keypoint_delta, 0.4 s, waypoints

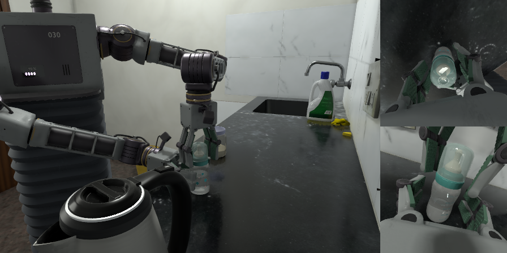R 17 323 636, 89 12 -43, -44 1 -90, 87. L 17 272 635, -1 100 0, -83 -1 -55, 69. Camera 377, -1 29 96, 100 3 0

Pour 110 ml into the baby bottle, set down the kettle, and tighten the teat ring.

R470495515 L500460500500500500500500501
